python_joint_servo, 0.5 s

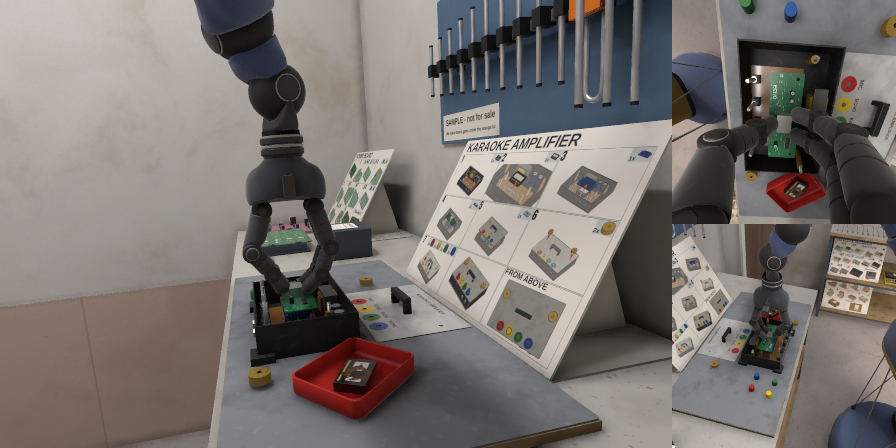R joints 138 22 -128 122 -53 29 -160, 624 -61 82, 0 0 -100, 96 -26 0, 15, tips 0 -19 176, 15 18 178, -15 18 178. Torso joints 451. Base. Camera 419 -614 252, 45 88 -16, 88 -46 -7
arm.servo_j([2.405, 0.380, -2.226, 2.123, -0.928, 0.500, -2.795])
arm.gripper.move(0.015)
arm.move_thumb(0.000, -0.019, 0.176)
arm.move_index(0.015, 0.018, 0.178)
arm.move_middle(-0.015, 0.018, 0.178)
torso.move(0.451)
base.move(0.000, 0.000, 0.000)

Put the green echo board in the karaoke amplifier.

arm.servo_j([2.400, 0.380, -2.225, 2.124, -0.927, 0.495, -2.790])
arm.gripper.move(0.000)
arm.move_thumb(0.000, -0.008, 0.172)
arm.move_index(0.015, 0.010, 0.175)
arm.move_middle(-0.015, 0.010, 0.174)
